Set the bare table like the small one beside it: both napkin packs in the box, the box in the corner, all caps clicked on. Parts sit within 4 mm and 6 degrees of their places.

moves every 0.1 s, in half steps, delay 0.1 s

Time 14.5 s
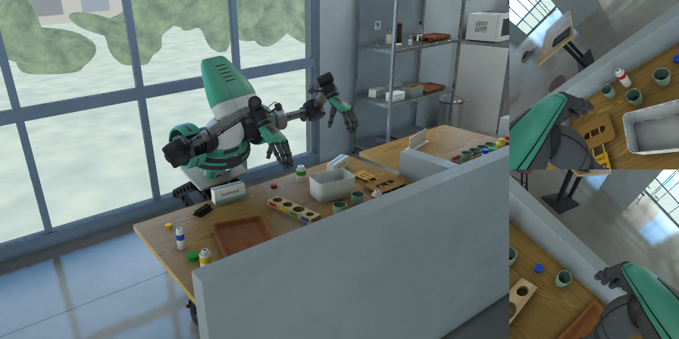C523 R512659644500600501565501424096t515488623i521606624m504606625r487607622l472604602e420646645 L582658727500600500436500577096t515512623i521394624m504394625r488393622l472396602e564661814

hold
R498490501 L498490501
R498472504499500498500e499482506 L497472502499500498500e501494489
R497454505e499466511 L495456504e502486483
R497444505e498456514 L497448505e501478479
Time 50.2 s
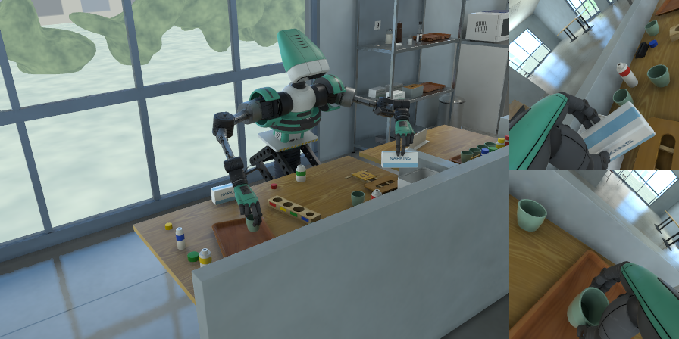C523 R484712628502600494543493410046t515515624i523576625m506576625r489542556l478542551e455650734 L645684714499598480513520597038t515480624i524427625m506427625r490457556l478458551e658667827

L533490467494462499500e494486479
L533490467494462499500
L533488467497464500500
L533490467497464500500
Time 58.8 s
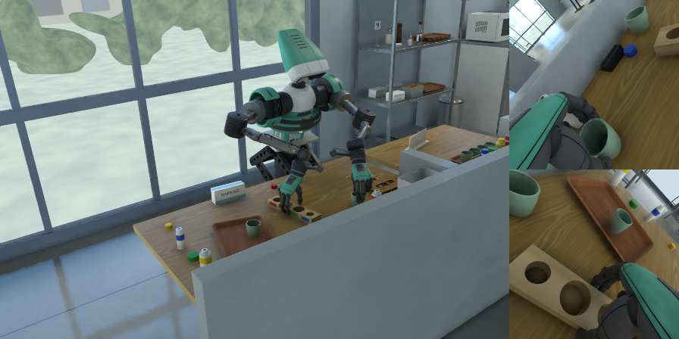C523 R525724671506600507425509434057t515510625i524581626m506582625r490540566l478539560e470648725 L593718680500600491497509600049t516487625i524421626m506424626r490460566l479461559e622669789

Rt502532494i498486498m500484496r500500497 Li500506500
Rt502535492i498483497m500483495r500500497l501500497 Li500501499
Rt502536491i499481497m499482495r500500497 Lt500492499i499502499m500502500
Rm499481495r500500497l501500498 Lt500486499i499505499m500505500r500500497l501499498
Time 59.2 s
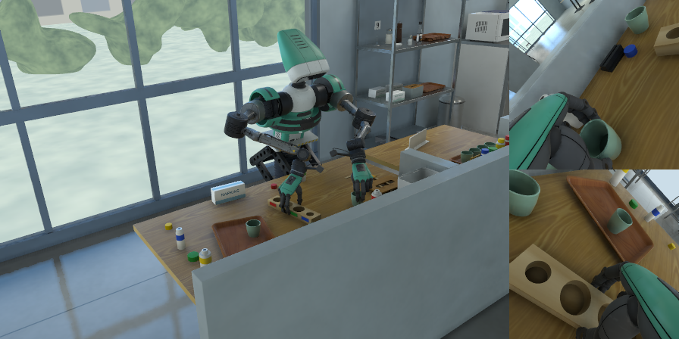C523 R525724671506600507425509434053t515512624i523580625m507580625r490540563l479539557e470648725 L593718680500600491497509600049t515489625i524425626m506424625r490460566l479461559e622669789

R498496501r500500497l500500498 L500496500t501484498i499508499m500507499
R498476501r500500497l500500498 L500476500l501500497
R500450500 L500454500t501485498i499510499m500508498r500500497l500500498
R500424500t503535491r500501497l500501498 L498430501l500500498
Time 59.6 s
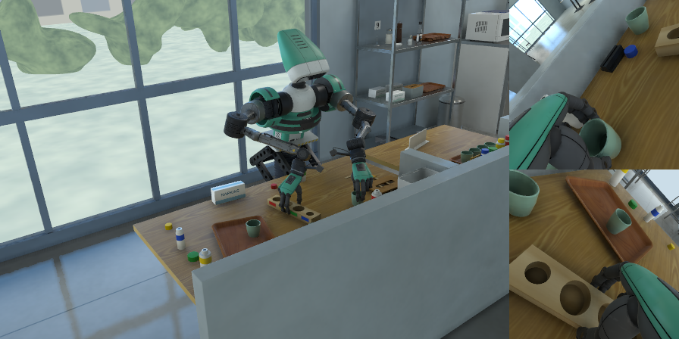C523 R525722671506600507425509434052t515513624i524580626m506580625r490540560l479540555e469647726 L593716680500600491497509600046t515485624i524425625m506425625r490460563l479460557e622668789

R501406502e492470506 L500420503r500500497l500500498
R501402502 L501430502
R500406500r500501499l500501498 L500448500r499500497l500499498
R498426501 L500474500
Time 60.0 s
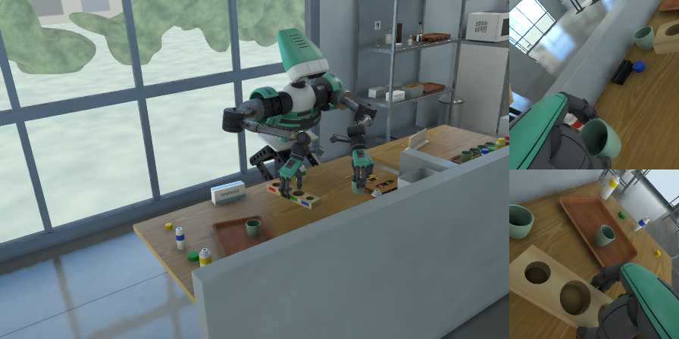C523 R525703671506600507425509434052t515513624i524580626m506580625r490541557l478541553e467642727 L593701680500600491497509600045t515486624i524425626m506425625r491460560l479460555e623662788

R500444500 Lr500499498l500499498
R500470500r499501499
hold
Lr500499499l500499499
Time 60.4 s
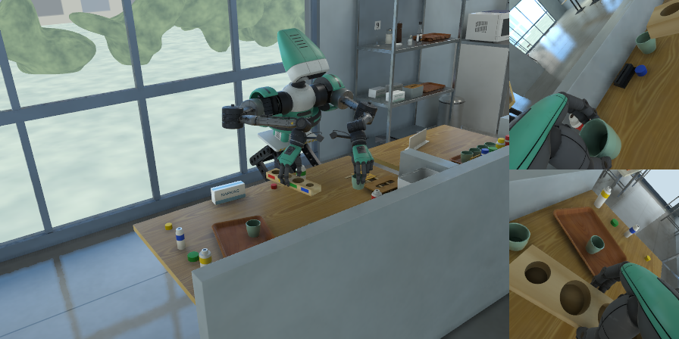C523 R525691671506600507425509434052t515513624i524580626m506580625r490542556l478541551e467639728 L593698680500600491497509600045t515486624i524425626m506425625r490459558l478459552e623661788

hold
R498498501
R500488503 Lt502484498r499499499l500500499
R501480502
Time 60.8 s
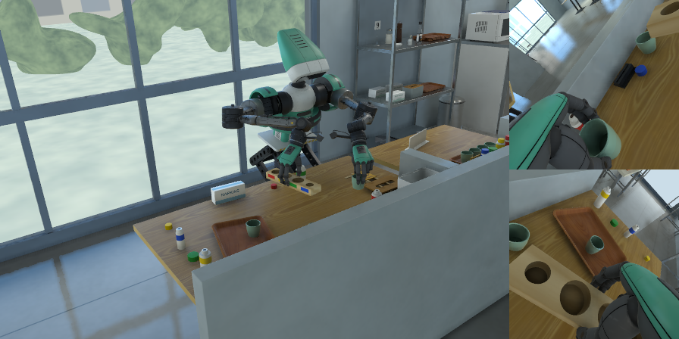C523 R525691671506600507425509434052t515513624i524580626m506580625r490542556l478541551e467639728 L593698680500600491497509600045t515486624i524425626m506425625r490458557l478458551e623661788

R500486500
R500494500
hold
hold
B500498500
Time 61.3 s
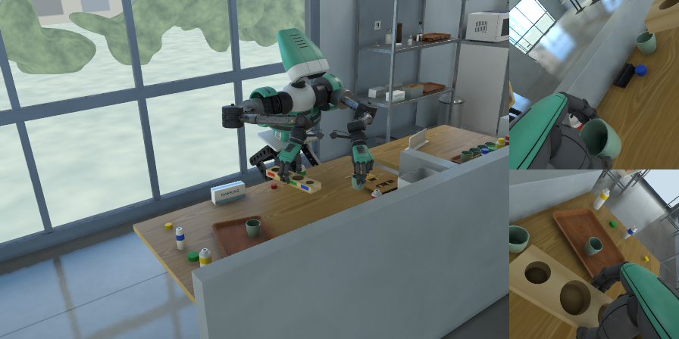C523 R525689671506600507425509434052t515513624i524580626m506580625r490542556l478541551e467639728 L593698680500600491497509600045t516486625i524425626m506426625r490458556l478458551e623661788

B501493500
B502486500
B503479500
B504472500
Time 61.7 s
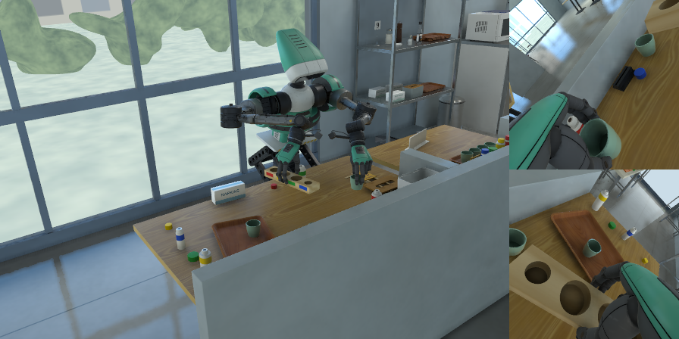C523 R522688668506600507425509434052t515513624i524580626m506580625r490542556l478541551e464639726 L590698678500600491497509600045t516486625i524425626m506426625r490458556l478458551e621661786

B505465500
B506458500
B506453500
B507448500
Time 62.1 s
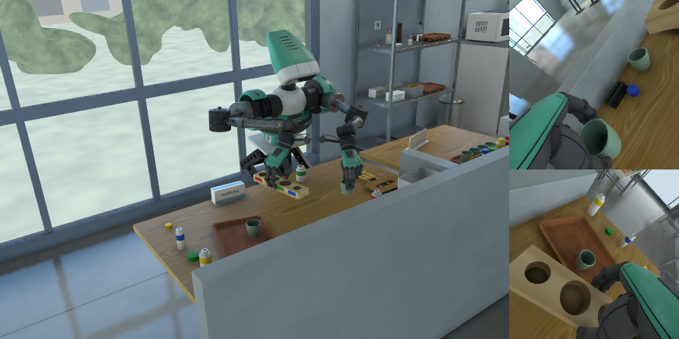C523 R510689658506600507425509434052t515513624i524580626m506580625r490542556l478541551e453639716 L577698667500600491497509600045t516486625i524425626m506426625r490458556l478458551e610661776

B508443500
B509439500
B509436500
B509434500
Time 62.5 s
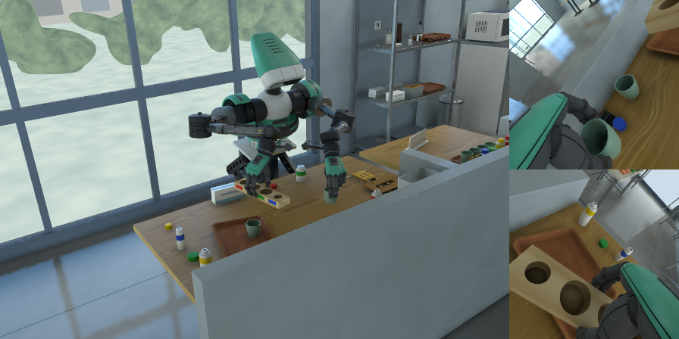C523 R490689641506600507425509434052t515513624i524580626m506580625r490542556l478541551e434639700 L558698650500600491497509600045t516486625i524425626m506426625r490458556l478458551e591661760

R498498501 B509433500
Lt500484498i499509498r500499500 B509432500
B509432500
B509433500
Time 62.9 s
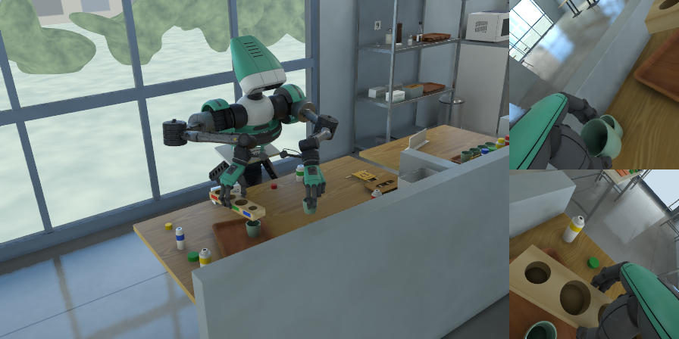C523 R467689621506600507425509434052t515513624i524580626m506580625r490542556l478541551e412639680 L535698631500600491497509600045t515486625i524426626m506426625r490457556l478458551e568661741

B509435500
B509437500
B508441500
B508445500
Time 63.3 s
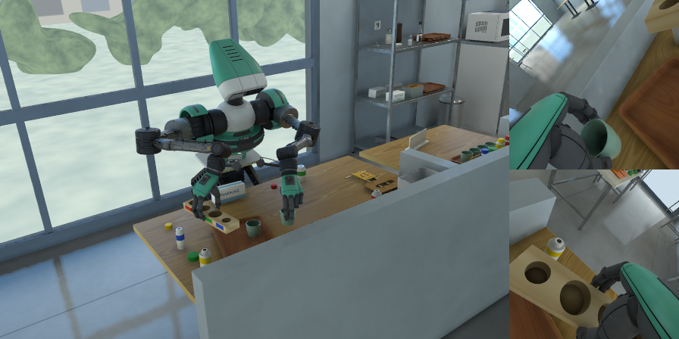C523 R445689602506600507425509434052t515513624i524580626m506580625r490542556l478541551e390639662 L513698612500600491497509600045t515486625i524426625m506426625r490457556l478458551e546661722

B507449500
B506455500
B505461500
B505467500
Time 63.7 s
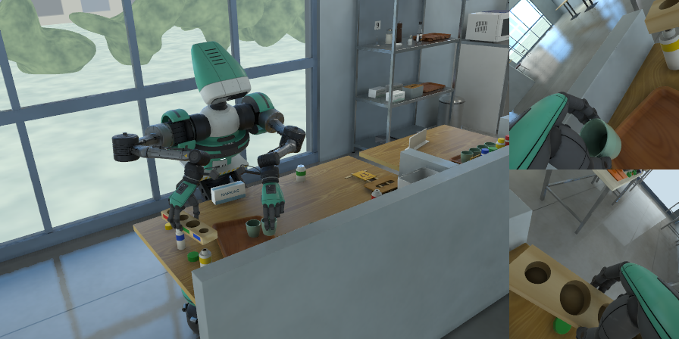C523 R429689588506600507425510434052t515513624i524580626m506580625r490542556l478541551e372639647 L496698598500600492497508600045t515486625i524426625m506426625r490457556l478458551e529661707

B504473500
Rt504535491i498481496r500501500 B503481500
B501488500
hold
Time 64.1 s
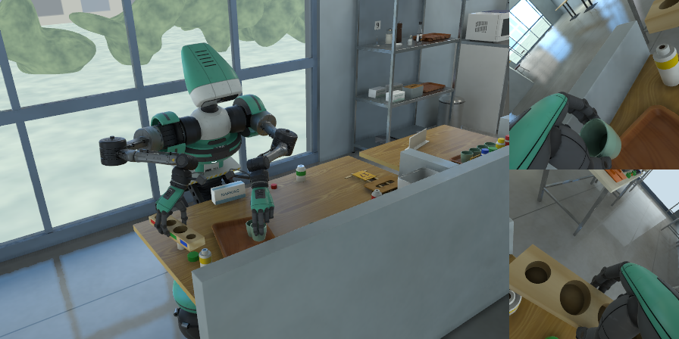C523 R421689581507600507425510434052t516512624i524580625m506580625r490543556l478541551e363639639 L488698590500600492497508600045t515486625i524426625m506426625r490457556l478458551e520661699

hold
hold
hold
hold
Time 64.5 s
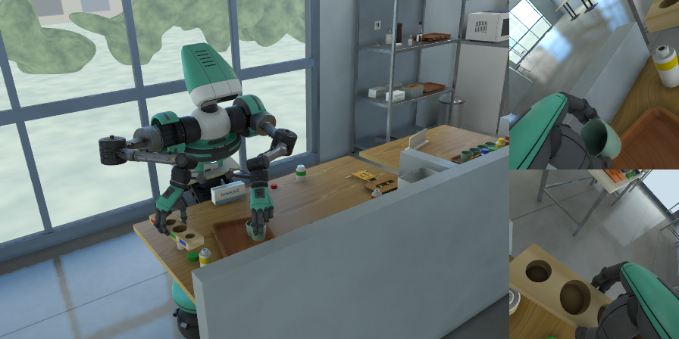C523 R421689582506600507425509434052t516512624i524579625m506579625r490543556l478541551e362639638 L489698591500600491497509600045t515486625i524426625m506426625r490457556l478458551e519661698

Lt502484498i499508499
hold
hold
Rt501536491m500482495 L505512509
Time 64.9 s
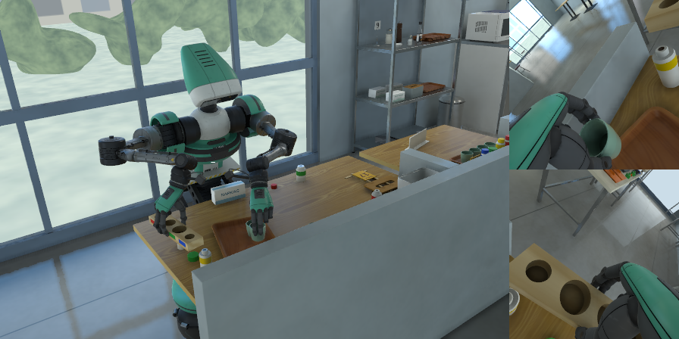C523 R420689581506600507425509434052t516512624i524579625m506579625r490543556l478541551e362639638 L488698591500600491497509600045t516486625i524425626m506426625r490457556l478458551e519661698

L508528517
L514542525502500499500
L517548528
L514542525
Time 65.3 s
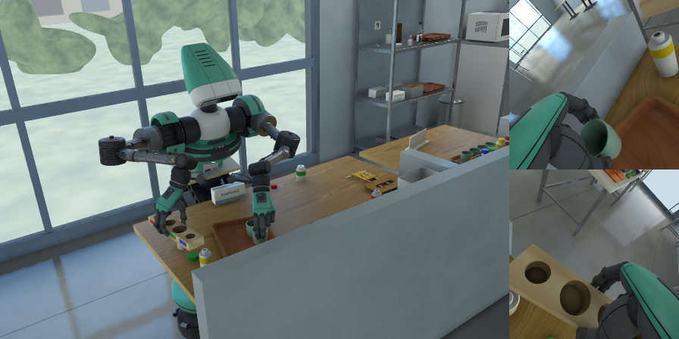C523 R421689581506600507425509434052t515512624i524579625m507579625r490543556l478541551e362639638 L490705595501600492497508600045t516486625i524425626m506426625r490457556l478458551e522664701

L511530517
L505514509
hold
hold
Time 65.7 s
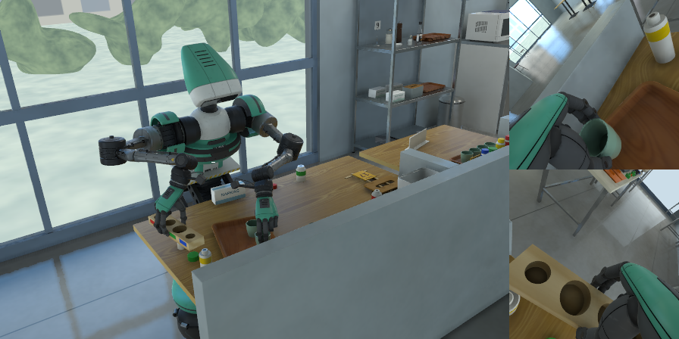C523 R421689581506600507425509434052t515512624i524579625m507579625r490543556l478541551e362639638 L492711598500600492497508600045t516486625i524425626m506426625r490457556l478458551e526668704

hold
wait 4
R506498505500490500500 L500514503502498499500
R512500509500480500500 L501530504
R515502513500472500500 L501532504
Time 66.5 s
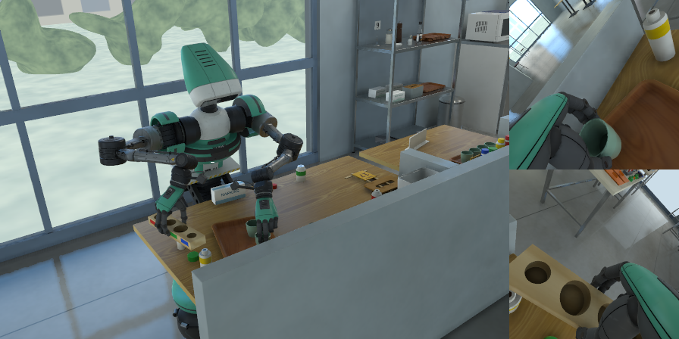C523 R422689582506600507429509431052t515512624i524579625m507579625r490543556l478541551e362639638 L492713598501600493496507600045t516486625i524425626m506426625r490457556l478458551e525669704

R521502517500466500500 L500524503t501488499i499506499m500506498
R522502518499464498500 L498514501t500496500i500502500m500502500
R522502518499464498500 Lt500501500i500499500m500499500
R521502517500462500500 Lt500501500i500498500m500498500
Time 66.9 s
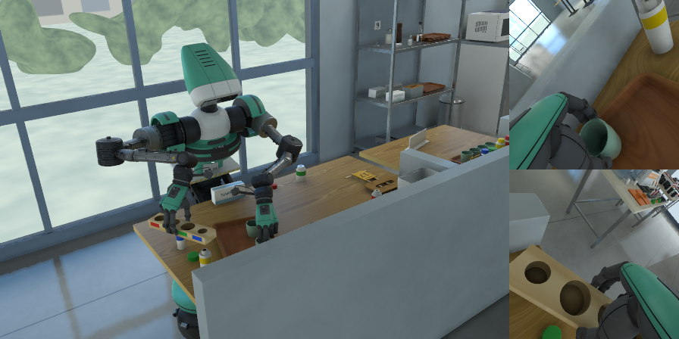C523 R426690585504600509448509415052t515512624i524579625m507579625r490543556l478541551e359640640 L492718598501600493496507600047t516487625i524425626m506425625r490457556l478458551e525671705

R522502516500462500500 Lt500501500i500498500m500498500
R522502516500464500500 Lt500502500i500498500m500498500
R522502518499464498500 Lt500505500i500493500m500493500r500501501l500501501
R521502517500464497500 Lt500506500i500491500m500491500r500500503
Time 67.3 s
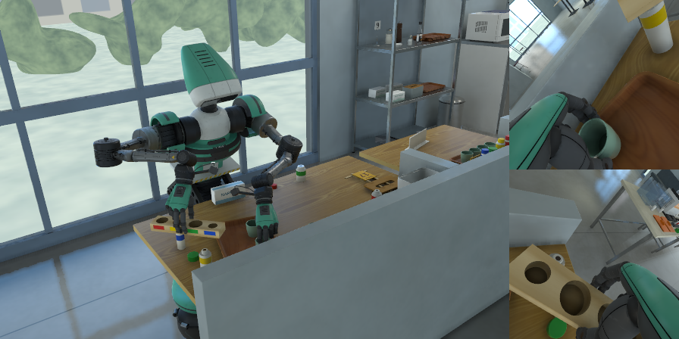C523 R431691589501600509474509404052t515512624i524579625m507579625r490543556l478541551e357641641 L492718598501600493496507600051t515489625i524422626m506423625r490457556l478458551e525671705

R521502517502464499500e486498508 L501494502t500503500r500501504l501502505
R522502518500462500500e492496506 L500470500r500501503l501501504
R522502516499462498500 L501440502t500502500i500497500m500496500r500502506l501502504
R521502517499464498500 L513416507500498500500t500503500i500496500m500496500l501501503e520460500
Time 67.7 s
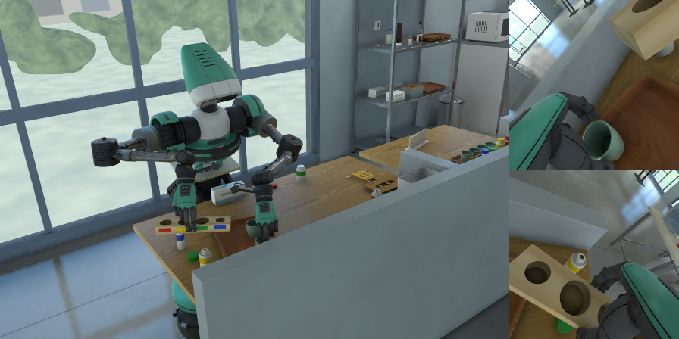C523 R435692592499600510502510401052t515512624i524579625m507579625r490543556l478541551e354641642 L492713598501600493496507600064t515493625i524414626m506414625r490458560l478460555e525670705

R521502517500464500500 L531406517500494500500r500501504
R522502518500464500500 L555420531500490500500r500500502l500500502
R522502518500464500500 L574442543500488500500r500500502
R524502517500464500500 L588462551501486502500l500500501
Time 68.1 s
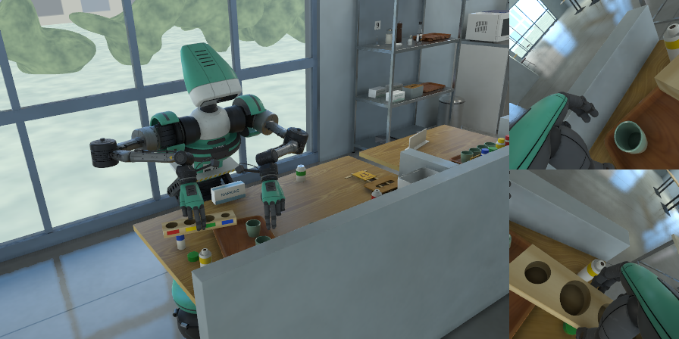C523 R440693596497600509530510405052t515512624i524579625m507579625r490543556l478541551e353642643 L501696603502600492491508599070t515496625i524410626m506411625r490459565l479462558e532663707

R524502517502464499500 L593472551501484502500l500499501e557490554
R521502517500464497500 L595478553500484500500e554490557
R521502517499464498500 L595478553502484499500e548492559
R521502517500462500500 L593478554502484499500e541492559
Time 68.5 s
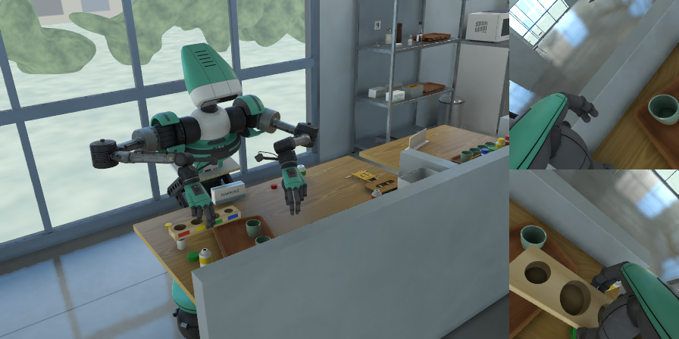C523 R445694599495600508555510417052t515512624i524579625m507579625r490543556l478541551e352643644 L521690614502600492479508597070t515496625i524410626m506411625r490459566l478461559e544661719

R521502517500462500500 L595478553500484500500
R521502517499464498500 L596478555501484502500l501500500
R522504518500464500500 L593480554501484502500
R521502517500464500500 L593478551500484500500
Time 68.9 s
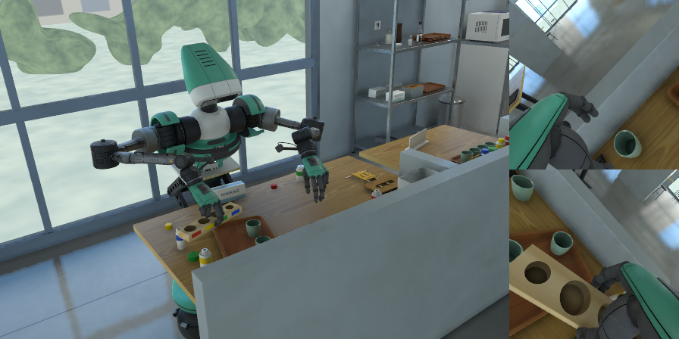C523 R449695603493600506576510435052t515512624i524579625m507579625r490543556l478541551e353643643 L542685626503600493467508594070t515496625i524410626m506411625r490459566l479461559e552660732

R522502516502464499500e511494494 L595480553500484500500e523486556
R521502517502464499500 L593478554500484500500
R521502517500462500500 L593478554500484500500
R522502518500462500500 L595478553500484500500
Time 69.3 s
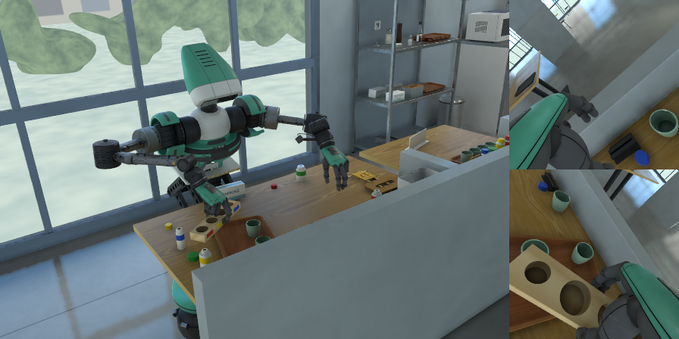C523 R454696607491600505591510459052t515512624i524579625m507579625r490543556l478541551e355643641 L563681638504600493456508589070t515496625i524410626m506411625r490459566l479461559e557657744

R522502518500464500500 L595478553502484499500
R521502517500464500500 L595478553500484500500
R521504517500464500500 L595478553500484500500e507484535
R521502517499464498500 L593480554500484500500
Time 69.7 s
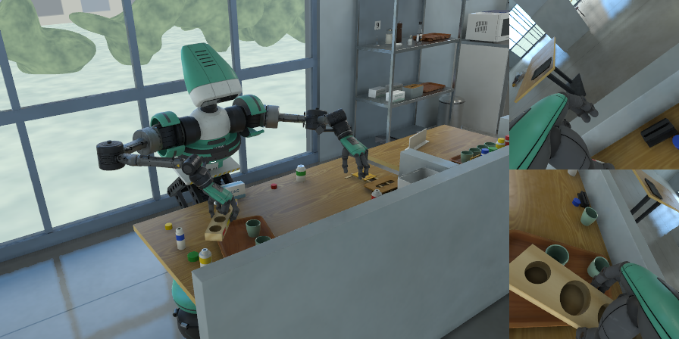C523 R459696610490600502599510486052t515512624i524579625m507579625r490543556l478541551e359643639 L584676649504600493445508583070t515496625i524410626m506411625r490459566l479461559e559656753

R521504517500464500500e526500487 L593484554500484500500
R521512517502464499500e530498487 L595494553500484500500
R519528515502464499500 L595506553499484498500
R515556513500470500500t504536491 L589530552499484498500
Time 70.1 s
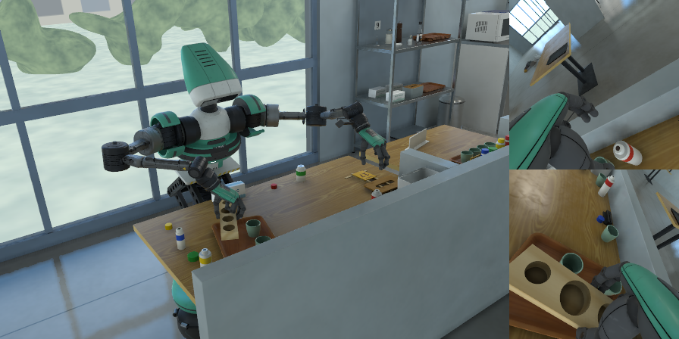C523 R464699614491600500599509514052t515512624i524579625m507579625r490543556l478541551e365644636 L604674661505600494436508576070t515496625i524410626m506411625r490459566l479461559e560653759

R512576509500480500500 L581550546500486500500
R506574505500490500500 L567572537502488499500
R502558503 L551588529500492497500
R500530500499498498500 L533598520499494498500
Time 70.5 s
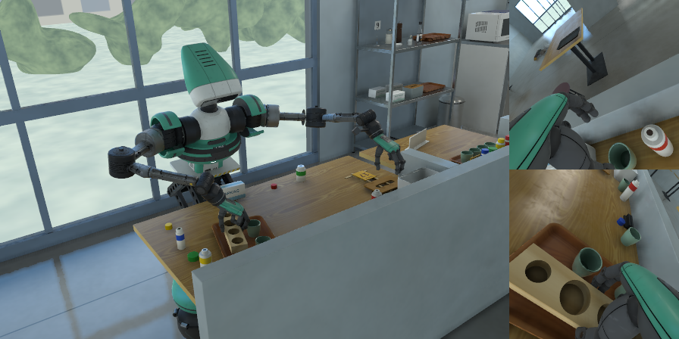C523 R466714616491600499596509527052t516512624i524579625m507579625r490543556l478541551e370649634 L621687670506600495429508570070t515496625i524410626m506411625r490459566l479461559e560656763

L520600512
R498498501500500500500 L509586505500498500500
L504564502e497512500
L500534500
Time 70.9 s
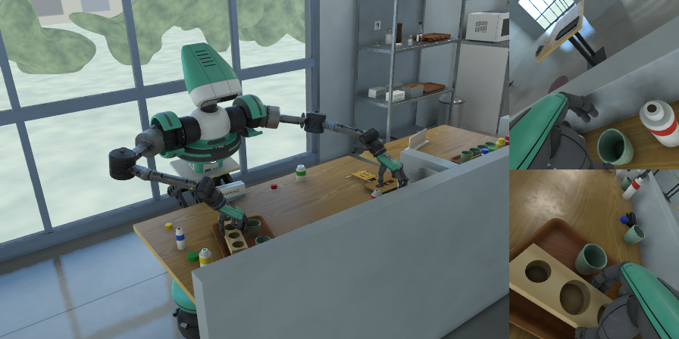C523 R466717616491600499596509527052t516512624i524579625m507579625r490543556l478541551e370651634 L625707672505600494427508568070t515496625i524410626m506411625r490459566l479461559e559662764

hold
Rt501536491
hold
R500500500 L500502500
